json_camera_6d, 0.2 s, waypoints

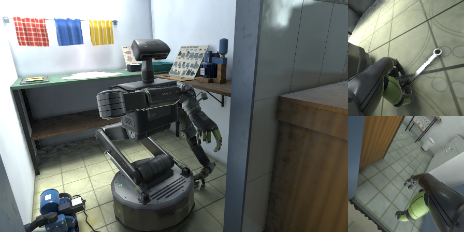R 135 114 833, 4 95 31, 69 20 -70, 71, tips 14 4 124, 23 90 125, 6 90 125, -9 40 66, -21 39 60. L 191 535 1592, 10 96 27, 78 10 -62, 17, tips 17 -24 107, 18 -70 108, 6 -44 74, -10 -40 67, -21 -39 60. Base. Camera 1027, -3 -95 -32
{"right": {"position": [0.135, 0.114, 0.833], "rotation": [0.722, -0.238, 0.649, 0.690, 0.196, -0.696], "gripper": 0.071, "thumb": [0.014, 0.004, 0.124], "index": [0.023, 0.090, 0.125], "middle": [0.006, 0.090, 0.125], "ring": [-0.009, 0.040, 0.066], "little": [-0.021, 0.039, 0.060]}, "left": {"position": [0.191, 0.535, 1.592], "rotation": [0.623, -0.268, 0.735, 0.777, 0.097, -0.622], "gripper": 0.017, "thumb": [0.017, -0.024, 0.107], "index": [0.018, -0.070, 0.108], "middle": [0.006, -0.044, 0.074], "ring": [-0.010, -0.040, 0.067], "little": [-0.021, -0.039, 0.060]}, "base": [0.000, 0.000, 0.000]}

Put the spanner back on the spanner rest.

{"right": {"position": [0.135, 0.114, 0.834], "rotation": [0.722, -0.238, 0.649, 0.690, 0.196, -0.696], "gripper": 0.072, "thumb": [0.015, 0.004, 0.124], "index": [0.023, 0.090, 0.125], "middle": [0.006, 0.090, 0.125], "ring": [-0.009, 0.040, 0.066], "little": [-0.021, 0.039, 0.060]}, "left": {"position": [0.192, 0.540, 1.593], "rotation": [0.627, -0.267, 0.732, 0.773, 0.098, -0.626], "gripper": 0.017, "thumb": [0.017, -0.025, 0.107], "index": [0.018, -0.070, 0.108], "middle": [0.006, -0.044, 0.075], "ring": [-0.009, -0.040, 0.066], "little": [-0.021, -0.039, 0.060]}, "base": [0.000, 0.000, 0.000]}
